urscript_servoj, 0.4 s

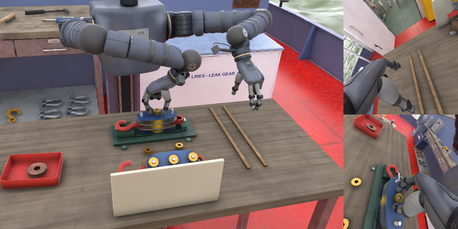R joints 106 -1 -107 84 -59 110 21, 418 -2 96, 0 0 -100, -49 -87 0, 30, tips 15 24 124, 24 69 126, 6 69 125, -10 41 65, -21 39 58. L joints 106 69 -98 122 65 -75 64, 511 292 143, 2 0 -100, -99 -13 -2, 96, tips 16 12 123, 24 -106 124, 7 -106 126, -10 -40 66, -21 -39 60. Torso joints 639. Base. Camera 1387 -341 734, -78 32 -54, 35 93 4
servoj([1.8503, -0.0242, -1.8695, 1.4675, -1.0312, 1.9193, 0.3594]) # right
rq_move(174) # right
set_thumb([0.015, 0.024, 0.124]) # right
set_index([0.024, 0.069, 0.126]) # right
set_middle([0.006, 0.069, 0.125]) # right
set_ring([-0.010, 0.041, 0.065]) # right
set_little([-0.021, 0.039, 0.058]) # right
servoj([1.8531, 1.2114, -1.7018, 2.1373, 1.1382, -1.3114, 1.1210]) # left
rq_move(0) # left
set_thumb([0.016, 0.012, 0.123]) # left
set_index([0.024, -0.106, 0.124]) # left
set_middle([0.007, -0.106, 0.126]) # left
set_ring([-0.010, -0.040, 0.066]) # left
set_little([-0.021, -0.039, 0.060]) # left
set_torso([0.639])
set_base([0.000, 0.000, 0.0000])

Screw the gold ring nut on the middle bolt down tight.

servoj([1.9605, -0.0196, -1.8915, 1.7702, -1.3754, 1.8250, -0.2249]) # right
set_ring([-0.010, 0.040, 0.065]) # right
set_little([-0.021, 0.039, 0.059]) # right
servoj([1.8539, 1.2140, -1.7011, 2.1395, 1.1388, -1.3117, 1.1207]) # left
set_thumb([0.015, 0.012, 0.123]) # left
set_little([-0.021, -0.039, 0.059]) # left
set_base([0.000, 0.000, 0.0002])
